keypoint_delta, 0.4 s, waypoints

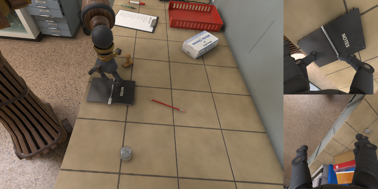R -343 262 10, 0 100 0, 79 0 61, 126, tips 0 -75 145, 23 74 147, 0 74 147, -23 74 147. L -104 572 477, 3 100 -2, 82 -4 -57, 29, tips 0 28 129, 23 -102 129, 0 -18 131, -23 -102 129. Camera 636, 6 81 58, 100 -8 0

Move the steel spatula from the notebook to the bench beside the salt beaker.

R499501499499499500500499500 L514540497481502504480495460t500493500i500500500m500501500r500500500
